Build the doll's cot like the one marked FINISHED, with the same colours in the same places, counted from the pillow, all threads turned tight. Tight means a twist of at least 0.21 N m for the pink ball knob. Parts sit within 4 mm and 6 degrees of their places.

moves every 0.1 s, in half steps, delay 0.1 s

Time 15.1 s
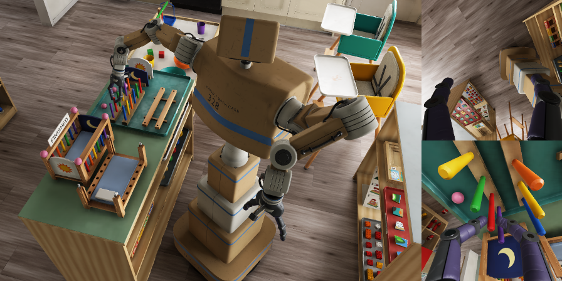C549 R387833602477594475574500433012t500485646i500514647e450737614 L552759386500600500428500570126t500575646i500426647e598664409

Rt500506500i500495500
Rt500502498i500496498
Rt500505497i500491496
Rt500507496i500487494
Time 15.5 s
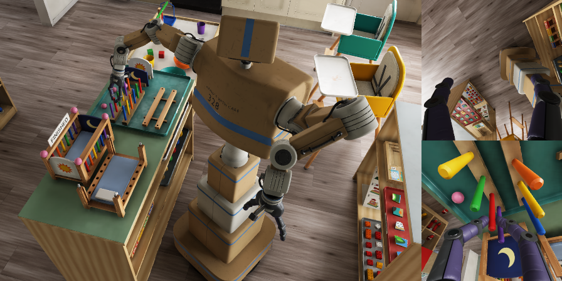C549 R387833602477594475574500433009t500487647i500512647e450737614 L552758386500600500428500570126t500575646i500426647e598664409

hold
R502488501500498500500t500509497
R504470502
R506454492500500500500
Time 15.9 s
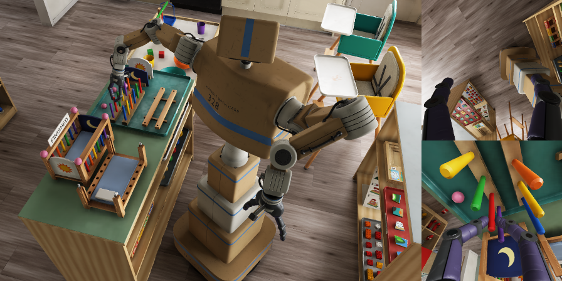C549 R387832602477594474575500434007t500488646i500511646e450737614 L552758386501600500428500570126t500575646i500426647e598664409

R510442478
R520444454
R531454426
R537466404e523512508
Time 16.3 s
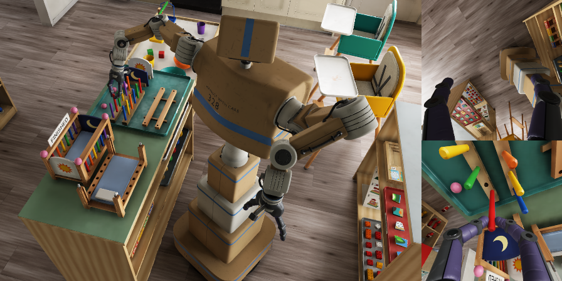C549 R389822595477594475574500433007t500488646i500511646e454733618 L552758386501600500428500570126t500575646i500426647e598664409

R538472396e513518502
R540476393
R542478394498500499500
R539480395
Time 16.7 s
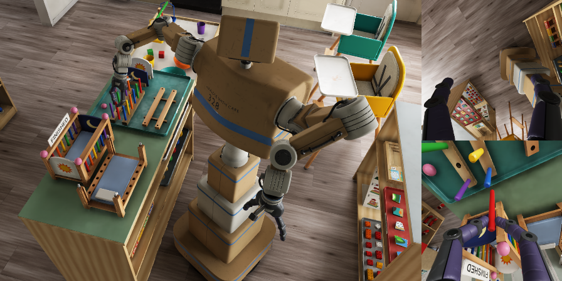C549 R397816574477594475574501433007t500488646i500511646e457736619 L552758386501600500428500570126t500575646i500426647e598664409

R537482394e458494480
R533484394500502500500e438480468
R527484391e416448458
R523486391e401434438
